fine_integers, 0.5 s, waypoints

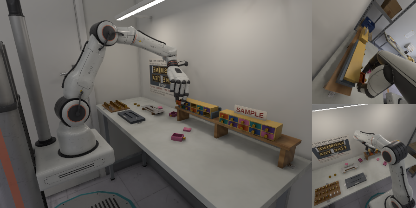R 606 -69 141, -10 2 -100, -23 -97 0, 22, tips 22 37 176, 21 96 178, 9 64 89, -14 60 80, -31 59 72. Base. Camera -42 -792 405, 53 80 -28, 82 -57 -4
60613,-6933,14056,-31072,3564,1547,2157,2157,3683,17624,2135,9559,17806,924,6382,8897,-1401,6034,7970,-3121,5910,7230,0,0,0

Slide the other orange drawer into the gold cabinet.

60226,-6942,14092,-31073,3560,1551,2692,2207,3371,17636,2128,9995,17819,922,6386,9044,-1415,5921,7964,-3027,5928,7304,4,1,0
